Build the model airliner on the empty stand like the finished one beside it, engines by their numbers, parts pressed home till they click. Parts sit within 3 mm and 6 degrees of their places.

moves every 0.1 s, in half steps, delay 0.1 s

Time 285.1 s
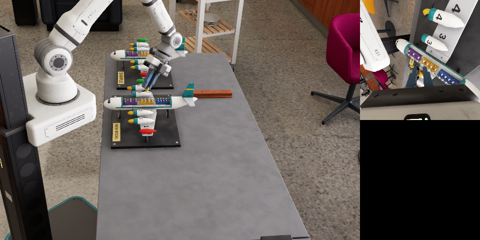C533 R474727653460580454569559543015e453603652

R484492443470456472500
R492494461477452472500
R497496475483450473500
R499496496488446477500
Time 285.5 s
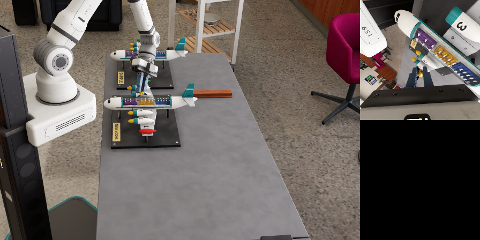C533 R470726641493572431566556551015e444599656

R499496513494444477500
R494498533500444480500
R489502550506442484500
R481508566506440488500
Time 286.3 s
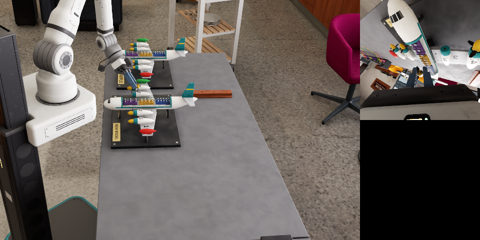C533 R463728658560567456518543589015e422597671

R448574537490462510500
R468568511487480509500
R485550496490492507500
R495526494495498503500
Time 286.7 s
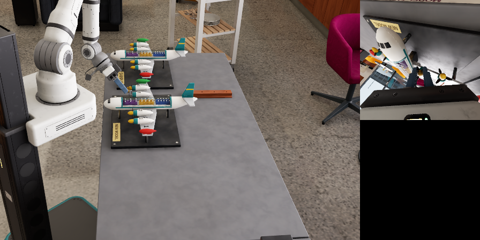C533 R453742667567568470490548587015e414609686

hold
hold
hold
R500500500
hold
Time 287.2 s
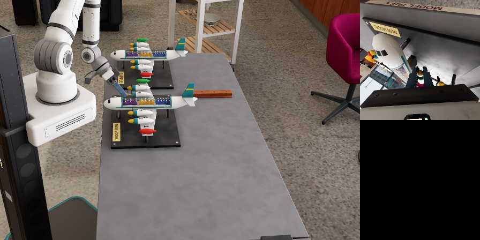C533 R452745666566569469489549586015e415612689

hold
R503500500
R506502501
R507502500
R506500501
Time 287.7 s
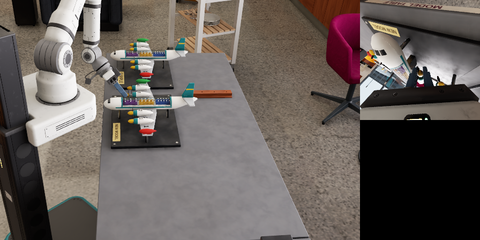C533 R453745667566569469489549586015e415612689

R506498501
R506498501
R506500501
R506500501
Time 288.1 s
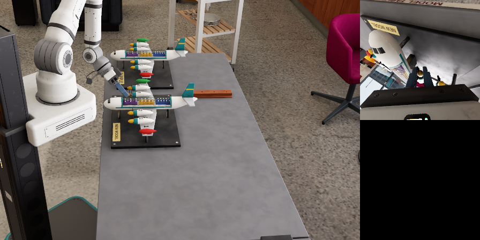C533 R454745667566569469489549586015e417612689

R507500500
R513500501
R513500501500500500500
R508500501
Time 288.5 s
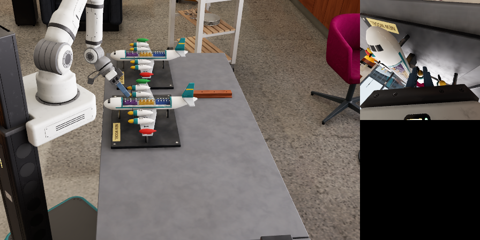C533 R456745667566568469489549586015e418612688

hold
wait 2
R506502501
R510504500
R513506501
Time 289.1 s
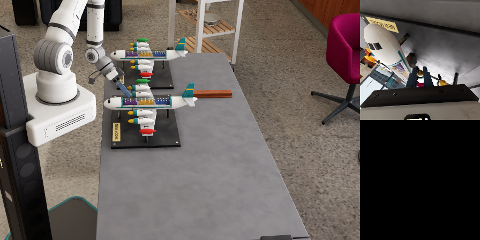C533 R457745667566568469489550586015e419612688

R514506500
R517506500
R514506500
R512504499
R507504500
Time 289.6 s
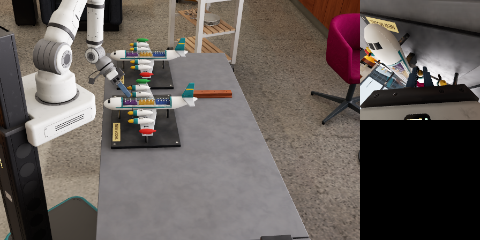C533 R457745667566569469489549586015e419612688

hold
hold
R500502500
R496500501
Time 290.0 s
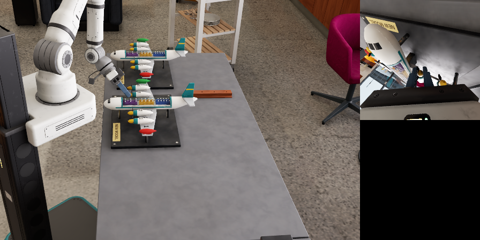C533 R457745667566568469489550586015e419612688

hold
hold
hold
hold
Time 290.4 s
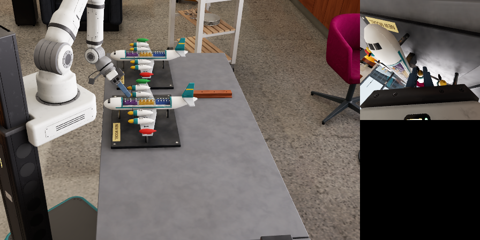C533 R457745667566568469489550586015e419612688

hold
R498500501
R500500500500500500512
hold
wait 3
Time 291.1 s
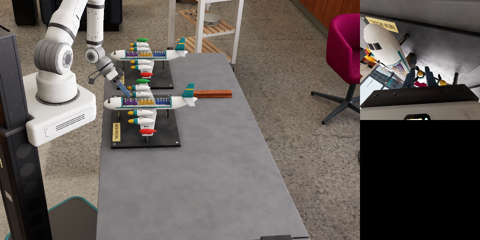C533 R457745667566568469489550586027e419612688

hold
R487488507
R471472514500500500540
R452452522500500500540
R441438528500500500540
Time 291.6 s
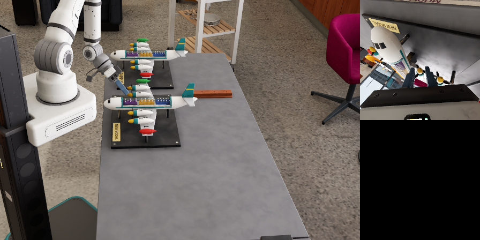C533 R453742669566568469489550586031e415610687

R438434530500500500535
R439438529
R452452522
R467466516
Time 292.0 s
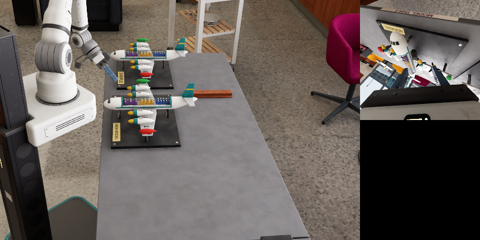C533 R440729675566568470489549586067e401598678

R485482506
hold
R500500500
hold
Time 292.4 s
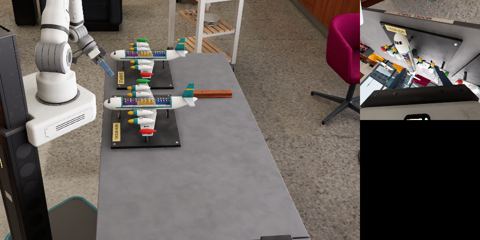C533 R437725676566568469489549586071e397594674

hold
hold
hold
hold
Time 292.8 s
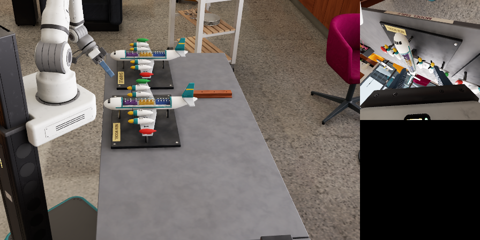C533 R437725676566568469489549586071e397595674

hold
hold
hold
hold
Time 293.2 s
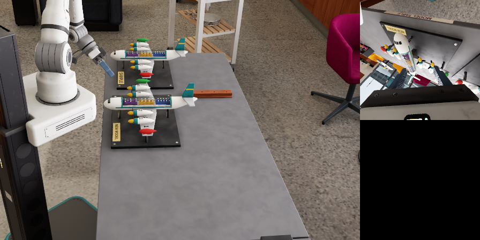C533 R437726676566568469489549586071e397595674

done
